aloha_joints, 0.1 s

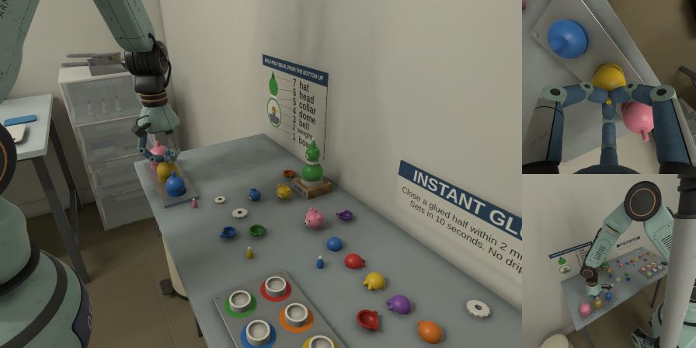R joints -47 25 116 -12 34 -53, 274 319 860, -1 -1 -100, -34 94 0, 3, tips 0 -10 131, 8 5 131, -8 4 131. Torso joints 239. Base. Camera 145 -501 1239, 38 79 -47, 89 -45 -4
[-0.817, 0.436, 2.024, -0.217, 0.590, -0.923, 0.02, 0.000, -0.010, 0.131, 0.008, 0.005, 0.131, -0.008, 0.004, 0.131, 0.239, 0.000, 0.000, 0.000]

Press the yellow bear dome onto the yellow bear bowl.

[-0.820, 0.435, 2.024, -0.217, 0.593, -0.920, 0.00, 0.000, -0.009, 0.131, 0.006, 0.004, 0.130, -0.006, 0.003, 0.130, 0.239, 0.000, 0.000, 0.000]
